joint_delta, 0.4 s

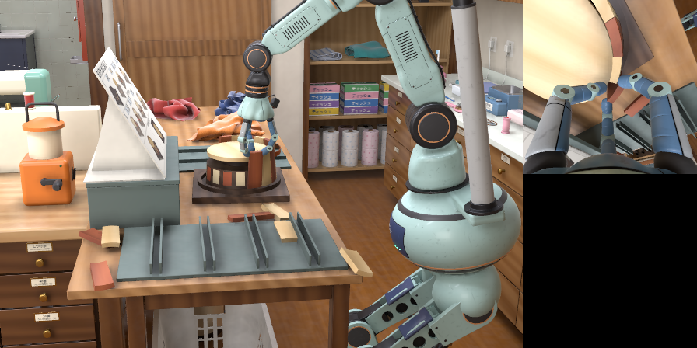R joints 7 7 111 0 49 -120, 414 -56 135, 4 -3 -100, -39 92 -4, 26, tips 0 -14 143, 23 8 145, -23 8 145. Torso joints 180. Base. Camera 464 1737 633, -4 -95 -30, -100 4 0

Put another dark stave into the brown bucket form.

R507504492503505493519t500480504i507508501m493506501 B500500500
